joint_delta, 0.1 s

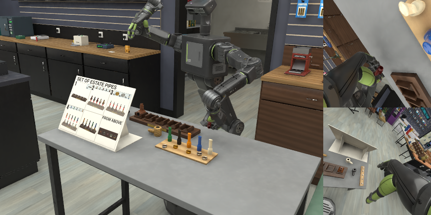R joints 113 35 -60 109 -94 114 -110, 408 -123 448, 0 0 -100, 100 0 0, 96, tips 15 -12 123, 21 106 124, 4 106 125, -13 107 122, -28 104 102. L joints 82 71 -102 68 115 -107 114, 347 445 82, -15 -82 -56, 72 -48 51, 15, tips 16 -33 124, 24 -62 125, 6 -63 125, -10 -43 56, -22 -42 51. Torso joints 472. Base. Camera 1267 1443 642, -51 -79 -34, -84 54 1

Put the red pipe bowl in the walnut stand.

L496497514510495507422486t503476490i498512496m499513495r500500501l500500500 B500500500
